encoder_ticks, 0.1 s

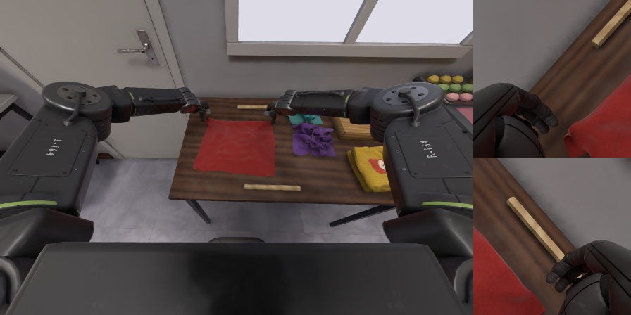R joints 89 26 -123 68 61 -30 61, 676 -160 831, 5 0 -100, 99 16 5, 45, tips 13 12 104, 18 69 105, 3 69 106, -11 69 102, -23 71 92. L joints 88 24 -123 64 67 -27 55, 688 151 831, 5 -1 -100, -98 19 -5, 44, tips 12 -12 105, 18 -68 105, 4 -70 105, -11 -69 102, -23 -71 92. Torso joints 712. Base. Head 0 58. Camera 125 0 1367, 53 0 -85, 0 -100 0
3057,2347,654,2824,2741,1711,2743,45,13,12,104,18,69,105,3,69,106,-11,69,102,-23,71,92,3052,2316,648,2771,2811,1738,2669,44,12,-12,105,18,-68,105,4,-70,105,-11,-69,102,-23,-71,92,712,0,0,2048,2049,2707

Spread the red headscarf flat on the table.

3081,2405,650,2954,2683,1712,2752,46,13,10,104,18,69,106,3,69,106,-11,69,102,-23,71,92,3075,2387,648,2888,2785,1755,2629,46,12,-10,105,18,-68,105,4,-68,105,-11,-69,102,-23,-71,92,712,0,0,2048,2050,2706
